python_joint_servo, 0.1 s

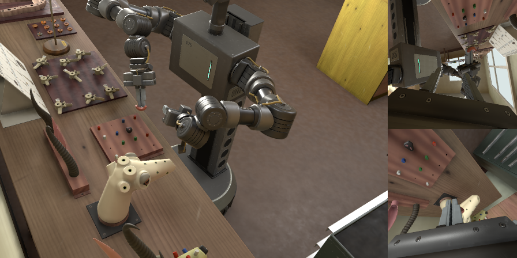R joints 115 11 -87 106 -63 6 154, 488 73 252, 23 48 -84, -68 71 22, 3. L joints 117 48 -102 84 -65 81 17, 484 237 338, -40 -82 -40, 77 -54 33, 51. Torso joints 647. Base. Camera 1166 901 1162, -56 -46 -68, -72 68 13
right.servo_j([2.011, 0.187, -1.517, 1.857, -1.100, 0.113, 2.683])
right.gripper.move(0.003)
left.servo_j([2.039, 0.846, -1.772, 1.462, -1.136, 1.414, 0.292])
left.gripper.move(0.051)
torso.move(0.647)
base.move(0.000, 0.000, 0.000)

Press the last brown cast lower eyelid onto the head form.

right.servo_j([2.050, 0.194, -1.506, 2.010, -1.059, -0.035, 2.692])
right.gripper.move(0.000)
left.servo_j([2.036, 0.847, -1.770, 1.464, -1.135, 1.411, 0.292])
torso.move(0.648)
